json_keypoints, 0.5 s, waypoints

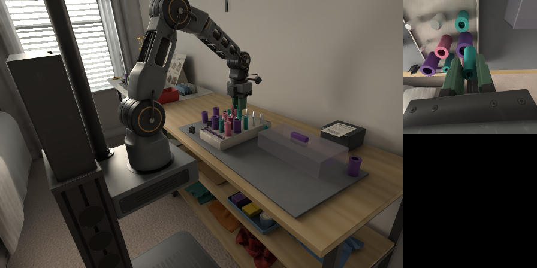R 495 22 172, 0 -1 -100, 6 -100 1, 22. Base. Camera -175 -673 510, 50 75 -43, 81 -59 -8
{"arm": {"points": [494.7, 23.4, 291.8, 493.9, 43.4, 171.6, 496.3, 1.6, 172.0]}, "base": [0.0, 0.0, 0.000]}

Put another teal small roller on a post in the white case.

{"arm": {"points": [497.2, 123.4, 285.4, 495.9, 141.1, 165.3, 499.6, 105.2, 165.4]}}
